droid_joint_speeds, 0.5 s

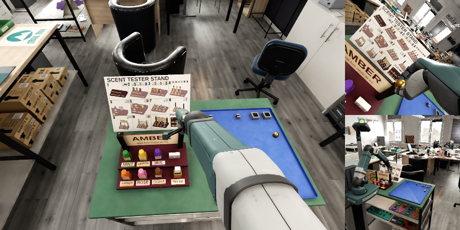R joints -95 27 101 13 1, -4 607 209, -1 3 -100, -7 100 3, 17, tips 13 30 124, 19 62 125, 3 62 125. Torso joints 692. Base. Head 87 53. Camera -56 248 776, 3 61 -80, 100 -5 0

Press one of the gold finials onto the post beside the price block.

[0.00, 0.03, 0.01, -0.04, 0.00, 0.98, 0.000, 0.000, 0.000, 0.000, 0.000, 0.000, 0.000, 0.000, 0.000, 0.000, 0.000, 0.000, 0.000, 0.00, 0.00]
